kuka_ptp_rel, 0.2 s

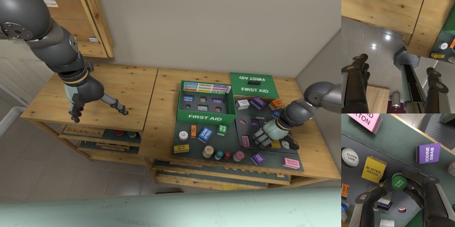R joints 93 78 -120 111 -64 -8 9, 388 -441 900, 0 1 -100, -37 93 1, 31, tips 0 -22 145, 23 17 145, 0 26 147, -23 17 145. L joints 132 45 -120 131 -72 22 -98, 408 209 1142, 0 0 -100, 0 -100 0, 126, tips 0 76 145, 23 -74 147, 0 -74 147, -23 -74 147. Torso joints 834. Base. Camera 125 -5 1548, 55 -2 -83, -5 -100 0

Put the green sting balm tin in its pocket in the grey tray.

R: PTP_REL {A1 -0.71, A2 -0.40, A3 -0.19, A4 -0.42, A5 0.88, A6 -0.22, A7 -0.11}
R: GRIP(15.9)
